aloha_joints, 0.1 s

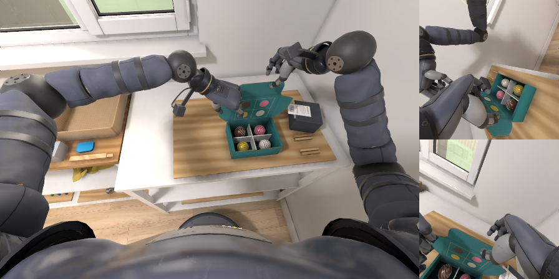R joints 37 37 -17 122 43 -89 35, 548 -198 295, 18 23 -96, 97 10 21, 20, tips 15 22 125, 15 71 125, 6 43 74, -10 40 66, -21 39 60. L joints 80 27 -87 101 98 -45 -50, 474 -72 214, 26 -23 -94, 36 92 -12, 31, tips 15 -15 124, 15 -79 125, 6 -43 74, -10 -40 66, -21 -39 59. Torso joints 783. Base. Camera 118 -1 639, 51 0 -86, -1 -100 0
[1.394, 0.470, -1.518, 1.766, 1.711, -0.788, -0.870, 0.32, 0.015, -0.015, 0.124, 0.015, -0.079, 0.125, 0.006, -0.043, 0.074, -0.010, -0.040, 0.066, -0.021, -0.039, 0.059, 0.654, 0.652, -0.298, 2.125, 0.750, -1.545, 0.613, 0.21, 0.015, 0.022, 0.125, 0.015, 0.071, 0.125, 0.006, 0.043, 0.074, -0.010, 0.040, 0.066, -0.021, 0.039, 0.060, 0.783, 0.000, 0.000, 0.000]

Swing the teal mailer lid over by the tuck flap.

[1.372, 0.486, -1.489, 1.752, 1.761, -0.808, -0.991, 0.25, 0.015, -0.019, 0.124, 0.015, -0.074, 0.125, 0.006, -0.043, 0.074, -0.010, -0.040, 0.066, -0.021, -0.039, 0.059, 0.641, 0.650, -0.303, 2.125, 0.739, -1.533, 0.613, 0.13, 0.015, 0.028, 0.125, 0.015, 0.068, 0.125, 0.006, 0.044, 0.074, -0.010, 0.040, 0.066, -0.021, 0.040, 0.060, 0.783, 0.000, 0.000, 0.000]
